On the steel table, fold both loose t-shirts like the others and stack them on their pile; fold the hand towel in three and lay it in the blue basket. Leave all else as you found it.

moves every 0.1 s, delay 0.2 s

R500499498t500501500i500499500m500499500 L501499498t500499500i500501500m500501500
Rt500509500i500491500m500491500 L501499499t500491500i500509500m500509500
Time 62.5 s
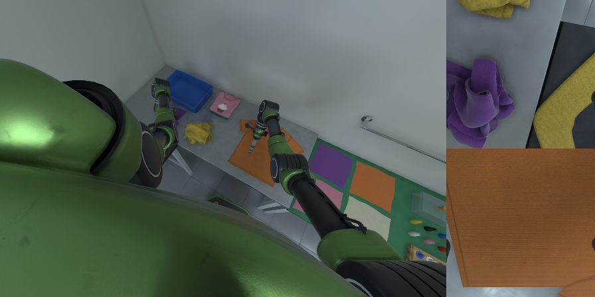C565 R545710354500600500546500589126t500425646i512574647m488574647e551629287 L409710394500600500454500411126t500575645i512426647m488426647e437636327 E526566

R500498499501501500500t500512500i500488500m500488500 L502499499501499500500t500488500i500512500m500512500
R501498500501502499500t500511499i500489499m500489499 L505499501502498501500t500489500i500511500m500511500
R501497502501503499500t500510499i500490499m500490499 L509500501504497501500t500489500i500511500m500511500
R501497504502504498500t500511500i500489500m500489500 L513500503505496501500t500489500i500511500m500511500
R500496505502505497500t500512500i500488500m500488500 L516501504506495502500t500489500i500511500m500511500
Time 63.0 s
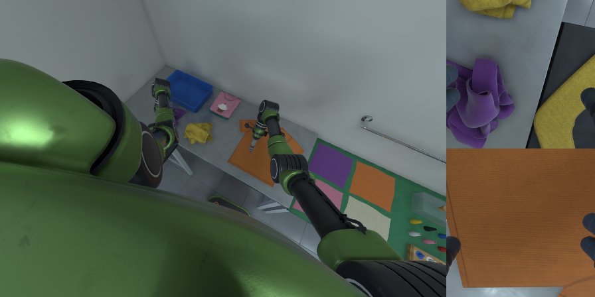C565 R545710355501600500547499588105t500438646i512560647m488560647e551629287 L410710395500600501456501410106t500562646i512439647m488439647e438637327 E526566

R500495506503507496500t500512500i500488500m500488500 L520501505507494502500t500489500i500511500m500511500
R500494508503508496500t500512500i500488500m500488500 L523502506509493502500t500489500i500511500m500511500
R500493510503510496500t500512500i500488500m500488500 L527501506510491502500t500489500i500511500m500511500
R500492511504511496500t500512500i500488500m500488500 L532501505511489501500t500489500i500511500m500511500
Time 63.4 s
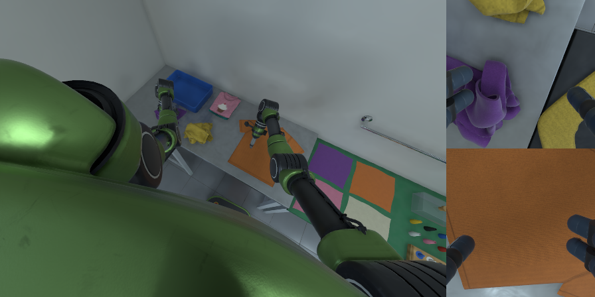C565 R545709357504600502551496586080t500451645i512548647m488548647e550629287 L415711396498600507460506408082t500550646i512451647m488451647e440639325 E526566

R499491512504513495500t500503500i500497500m500497500 L535499504512487501500t500489500i500511500m500511500
R499490513505514495500t500513498i500490499m500490499 L539499502513486501500t500492499i500506499m500506499
R498489513505515495500t500502500i500498500m500498500 L540497500513485500500t500497500i500503500m500503500
R498488513505516496500t500513498i500490499m500490499 L541496497513485499500t500492498i500506499m500506499
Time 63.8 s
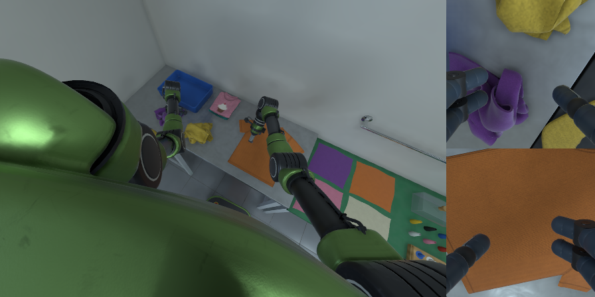C565 R545707361510599505562490578055t500463646i512535647m488535647e550628288 L425711399494598519472517406055t500537646i512464647m488464647e444643319 E526566

R497488513505516496500t500501500i500499500m500499500 L542494494512484498500t500484496i500512498m500512498
R497487513504516497500t500498500 L542494491511484497500t500496499i500503499m500503499
R496487512504517497500t500495501 L541493487510484496500t500506502i500497501m500497501
R495487512504517498500 L540492484509484495500
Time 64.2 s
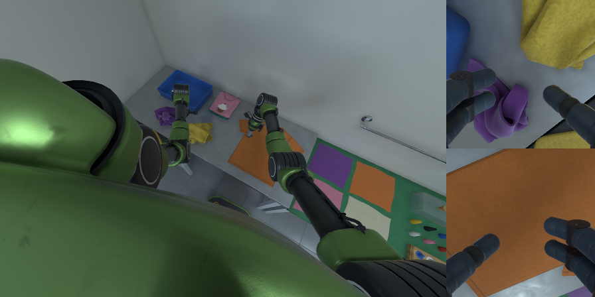C565 R544703366516598508574482565038t500473644i512528646m488528646e548628288 L438710399490594532489531406037t500526644i512472646m488472646e449647311 E526566

R495487511504517498500 L539491481508484495500
R494486510504517499500 L539490478507483494500t500502500
R493486510504517499500 L538490475505483494500
R492486509504517500500 L538489472504484493500
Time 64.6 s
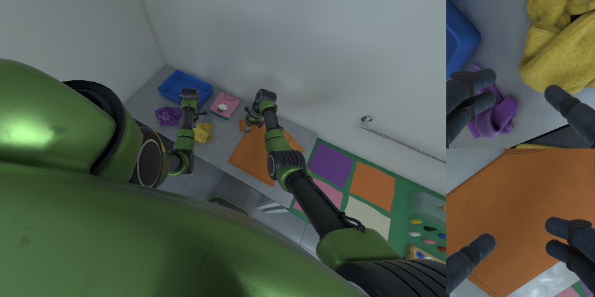C565 R543698372522597508586477545045t500468645i512530646m488530646e547626289 L454707394487590541511542410045t500531646i512470647m488470647e453652299 E526566

R492486509503517500500 L537488470503484493500
R492486509503517501500 L535488467502484492500
R491485509503517502500 L534487464501484492500
R490486508503517502500 L533487461500485492500
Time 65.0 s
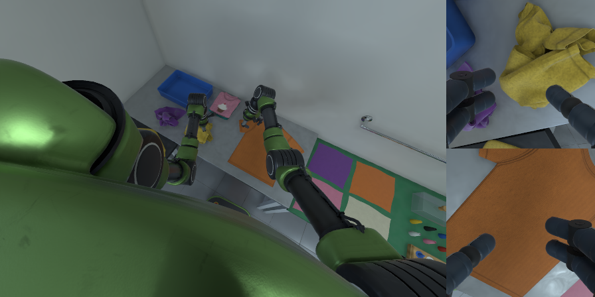C565 R540694376524597507593475526045t500468645i512530646m488530646e546626290 L466704384485589542532545416045t500532645i512469647m488469647e454654289 E526566

R489485507503517503500 L532486458499485492500
R488485507502517503500 L531485456497486491500
R487485507502517504500 L529484454496486491500
R487485507502517504500 L528484452495486491500
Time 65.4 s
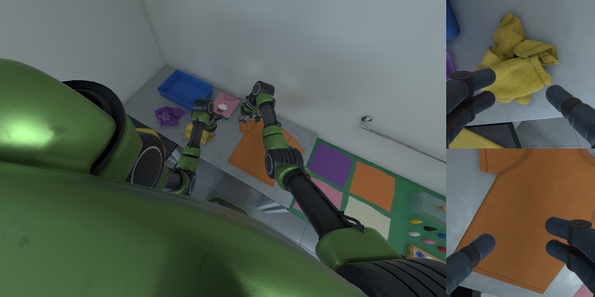C565 R537690379523597505597476508045t500468645i512530646m488530646e545625290 L476700373486591540549542423045t500532645i512469647m488469647e453656281 E526566

R486485507502517505500 L526483449493487491500
R486484507502517506500 L525482447492487492500
R485483507501517506500 L523481445491488492500
R484483506501516507500 L521480444490488492500
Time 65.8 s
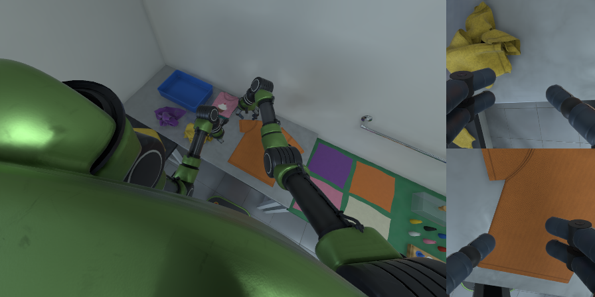C565 R532684382519598503597482485045t500468645i512530646m488530646e544624291 L486694354490594531566530432045t500532645i512469647m488469647e450656269 E526566

R484484506501516507500 L518479445490489493500
R485485505501515507500 L515479447489491494500
R486486504501513506500 L513480450490492495500
R487487504501511506500 L510482454490493495500
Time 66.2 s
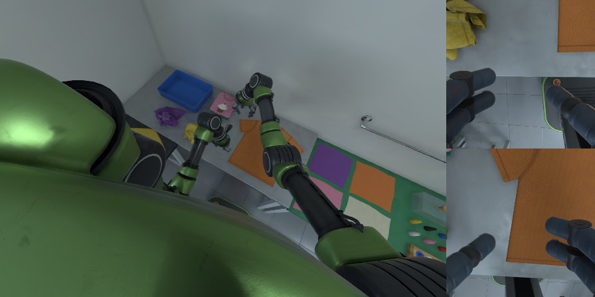C565 R526679385511599501594490466045t500468645i512530646m488530646e543623292 L493687335494598519578517439045t500532645i512469647m488469647e445655261 E526566

R488489503500510505500 L508484460491494496500
R490490503500509505500 L506485465492495497500
R491491502500507504500 L504487471493496498500
R493492502500505504500 L503489476494497498500
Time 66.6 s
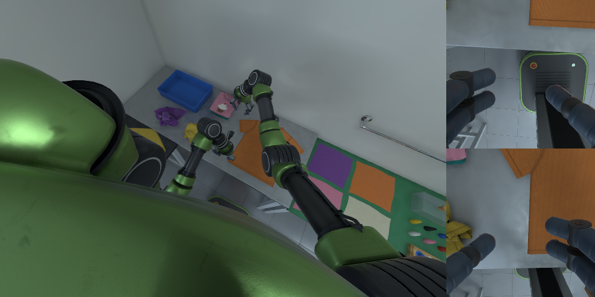C565 R522675387505600500589496454045t500468645i512530646m488530646e542623293 L496681320498600508583506444045t500532645i512469647m488469647e440654255 E526566

R495494501500504503500 L502492482495498498500
R497496500 L502494487
R499497499 L501496492
L501498495499500500500
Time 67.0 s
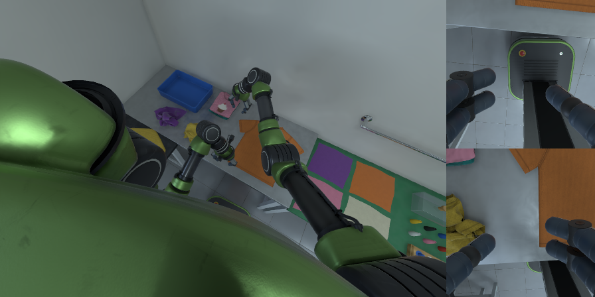C565 R519673388501600500586499449045t500468645i512530646m488530646e542622293 L497678313500600502585501447045t500532645i512469647m488469647e439654254 E526566

hold
hold
hold
hold
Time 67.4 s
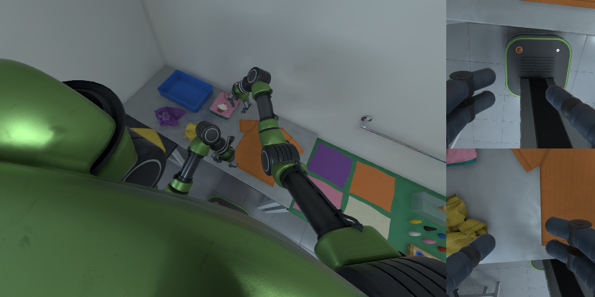C565 R519672388500600500585500448045t500468645i512530646m488530646e542622293 L497677311500600500585500447045t500532645i512469647m488469647e438653253 E526566

hold
R501499497 L501499498
R501498497
hold
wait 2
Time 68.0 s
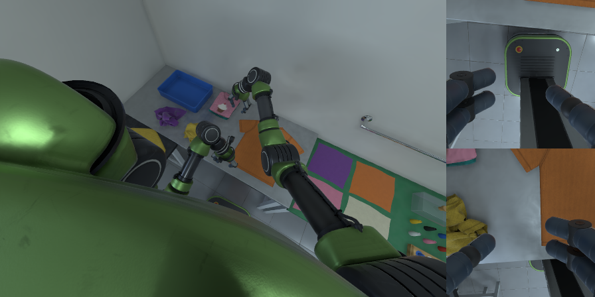C565 R519672388500600500585500448045t500468645i512530646m488530646e542623293 L497677311500600500585500447045t500532645i512469647m488469647e438653253 E526566

B501500500
B508500500
B520500500
B533500500
R503503504500501501500 L503501503 B541500500
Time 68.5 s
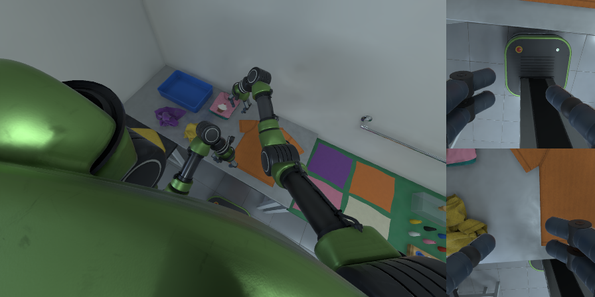C565 R519672389501600500585500448045t500468645i512530646m488530646e543623296 L498677312500600500585500447045t500532645i512469647m488469647e440654257 E526566

B545500500
B543500500
R500498498500500500500 B536500500
L498498494 B525500500
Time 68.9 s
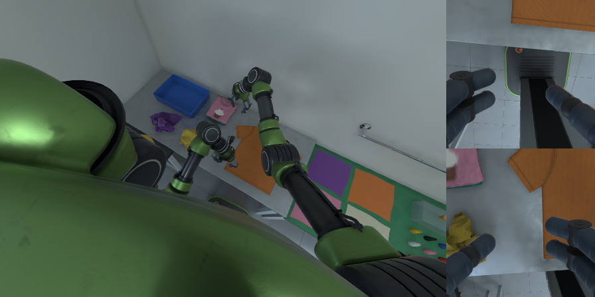C565 R519673388500600500585500447045t500468645i512530646m488530646e543623294 L497677311500600500585500447045t500532645i512469647m488469647e439653255 E526566

R497495491 B512500500
hold
hold
hold
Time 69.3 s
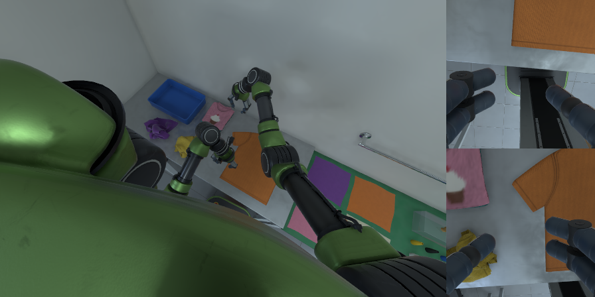C566 R518672386500600500585500447045t500468645i512530646m488530646e540624289 L496677309500600499585500447045t500532645i512469647m488469647e436653250 E526566

hold
hold
hold
hold
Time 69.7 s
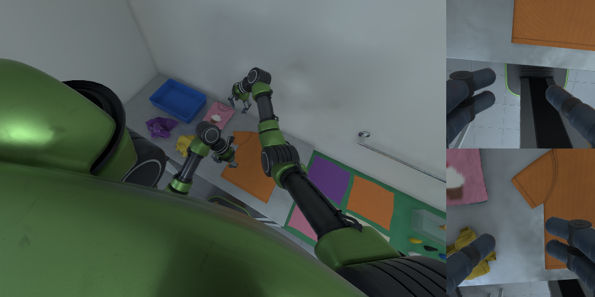C565 R519672388500600500585500447045t500468645i512530646m488530646e542623294 L498677311500600500585500447045t500532645i512469647m488469647e439654254 E526566

hold
hold
hold
hold
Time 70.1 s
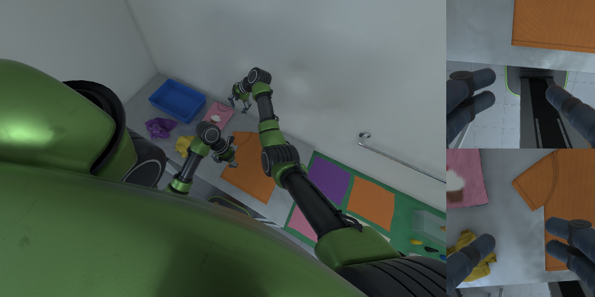C565 R519672388500600500585500447045t500468645i512530646m488530646e542623292 L497677310500600500585500447045t500532645i512469647m488469647e438653252 E526566

hold
R501500499
R500503498e500503500 L500503498e500504500
R500508497e500509500 L500508498e500509500
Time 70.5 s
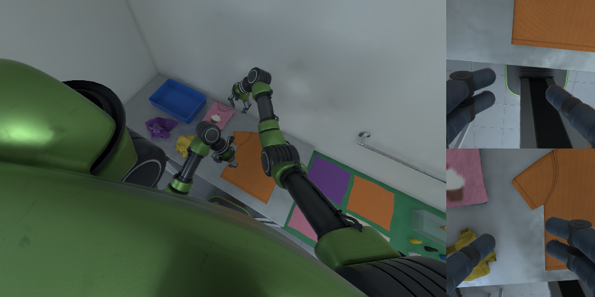C565 R519672388500600500585500447045t500468645i512530646m488530646e542623293 L497677311500600500585500447045t500532645i512469647m488469647e438653253 E526566

R500515498e500515501 L500515497e501517501
R500521498e500521501 L500521498e501523501
R501527499e500524501 L501527499e500526501
R501531499e500526501 L501532499e499526499
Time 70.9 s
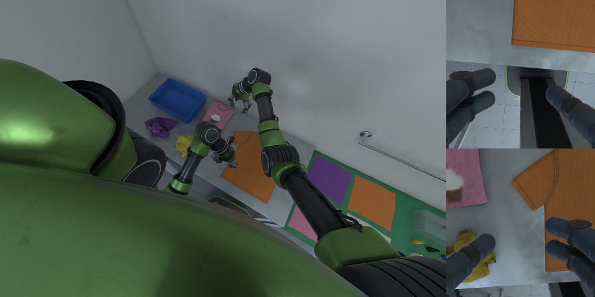C565 R519672388500600500585500447045t500468645i512530646m488530646e542624293 L497677311500600500585500447045t500532645i512469647m488469647e438654253 E526566

R501530499e500526501 L501531499e500526499
R500527498e500526501 L500528498e500526500
R500525498e500525501 L500526498e501526501
R500525498e500525501 L500526499e501526501
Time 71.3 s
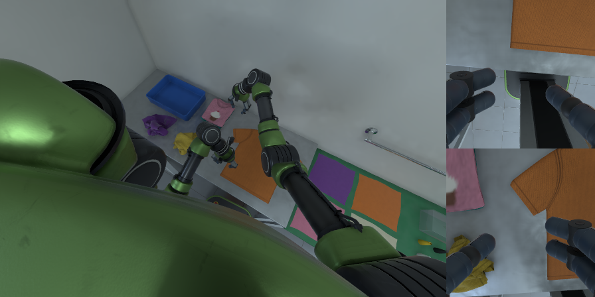C565 R519674388500600500585500447045t500468645i512530646m488530646e542624292 L497679311500600500585500447045t500532645i512469647m488469647e438654252 E526566

R501525499e500525501 L500525499e501526501
R501525499e500525501 L501525499e501527501
R501526499e500525501 L501526499e501527501
R500525498e500526501 L501525499e501527501
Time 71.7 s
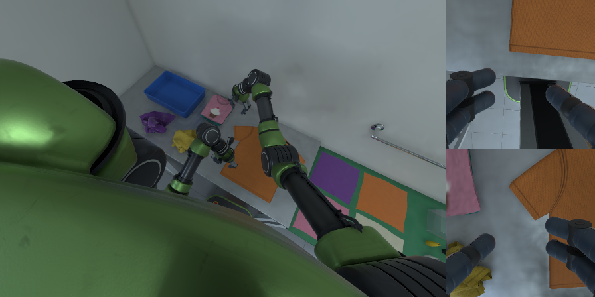C565 R519674388500600500585500447045t500468645i512530646m488530646e542624292 L497679311500600500585500447045t500532645i512469647m488469647e438654252 E526566

R500525498e500526501 L500525499e501527501
R500525498e500526501 L500525498e501527501
R500525498e500526501 L500526498e501527501
R501525499e500526501 L500526498e501527501
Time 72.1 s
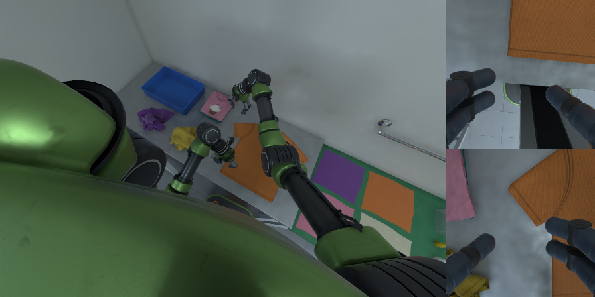C565 R519674388500600500585500447045t500468645i512530646m488530646e542623292 L497679311500600500585500447045t500532645i512469647m488469647e438653252 E526566

R501525499e500526501 L500526499e501527501
R501526499e500525501 L501526499e501527501
R500526499e500525501 L501526499e501526501
R500525499e500525501 L501525499e501526501
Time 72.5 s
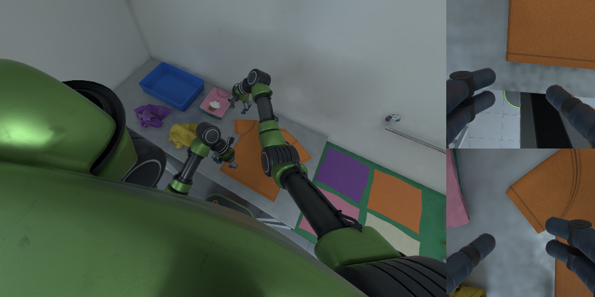C565 R519674388500600500585500447045t500468645i512530646m488530646e542623292 L497679311500600500585500447045t500532645i512469647m488469647e438653252 E526566

R500523498e500525501 L500524499e501526501
R500520498e500525501 L500521499e501526502
R500516498e500523501 L500517499e502525503
R501511499e500515501 L500510499e502517503
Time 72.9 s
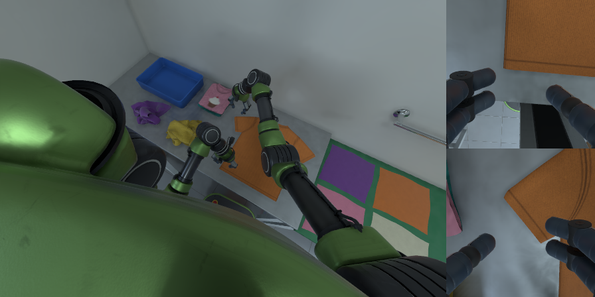C565 R519674388500600500585500447045t500468645i512530646m488530646e542624292 L497679311500600500585500447045t500532645i512469647m488469647e438654253 E526566

hold
L501501498
hold
hold
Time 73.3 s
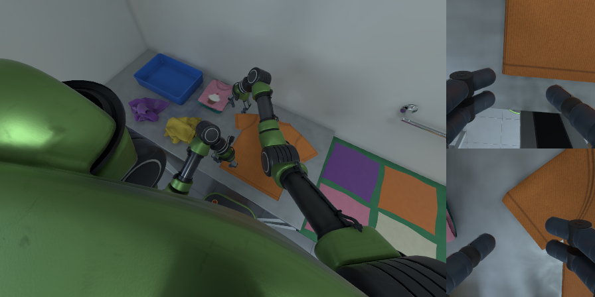C565 R519672388500600500585500447045t500468645i512530646m488530646e542623292 L497677311500600500585500447045t500532645i512469647m488469647e438653253 E526566

hold
R500499499 E499500
L500500499 E484497
E457492
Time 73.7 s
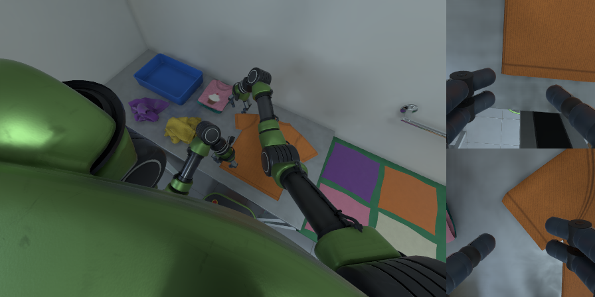C565 R519672388500600500585500447045t500468645i512530646m488530646e542623293 L497677311500600500585500447045t500532645i512469647m488469647e438653253 E526566

E431487
E421485
E436488
hold
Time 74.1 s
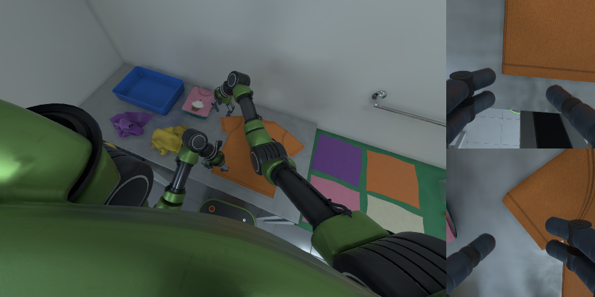C563 R483673389500600500595500468045t500468645i512530646m488530646e528624301 L480678309500600500595500468045t500532645i512469647m488469647e436654239 E513563

hold
hold
hold
hold
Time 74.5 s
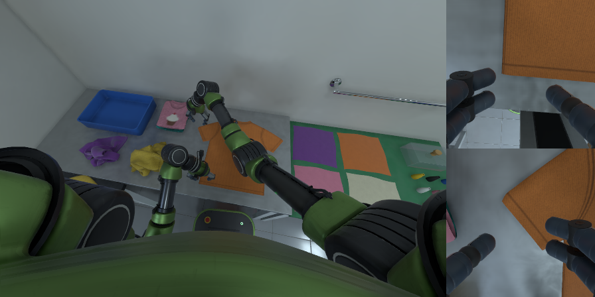C561 R463673386500600500598500481045t500468645i512530646m488530646e519624305 L471678306500600500598500481045t500532645i512469647m488469647e436654231 E505562

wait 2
R501502499500501500500t500505500i500496500m500496500 L501501500t500495500i500505500m500505500
R501505499500502500500 L501504500
R501512500500504500500i500496500m500496500 L501508501t500495500i500505500m500505500
R501517501500506500500t500504500i500496500m500496500 L501512502t500499500i500501500m500501500
R502523502500509500500t500502500i500499500m500499500 L500515503t500493498i500506499m500506499
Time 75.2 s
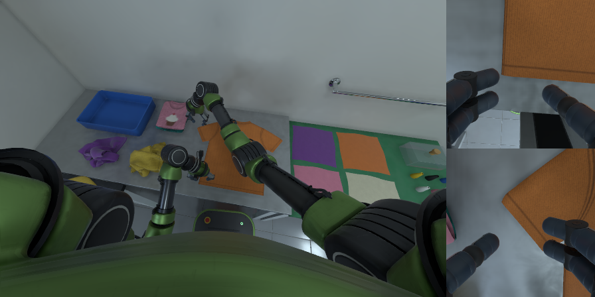C561 R463675386500600500598500479037t500473645i512527646m488527646e519624305 L471679306500600500598500481036t500527645i512474647m488474647e436654231 E505562

R502526503500511500500t500511497i500493498m500493498 L500518503t500497500i500503500m500503500
R502526502501512500500t500503499i500498500m500498500 L500518503t500493499i500506499m500506499
R501525502501512500500t500510497i500492498m500492498 L501518502t500501501i500500501m500500501
R501521501501511500500t500499501i500501501m500501501 L501516501501501500500i500499500m500499500
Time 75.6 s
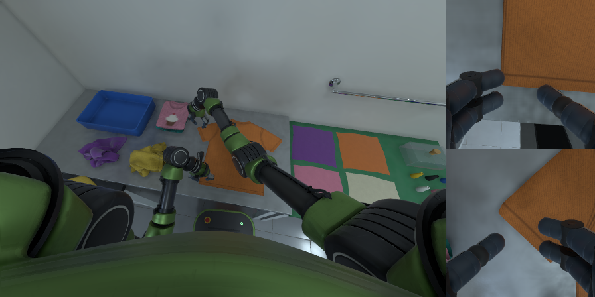C561 R464683387500600499595500468025t500480644i512522645m488522645e519625304 L471685308500600500598500481027t500522645i512478646m488478646e436654230 E505562

R501518500501510501500t500495502 L501515500
R501515500 L501513500i500499500m500499500
R501512499500504500500i500502501m500502501 L501511500
R500508499500501500500 L501508499
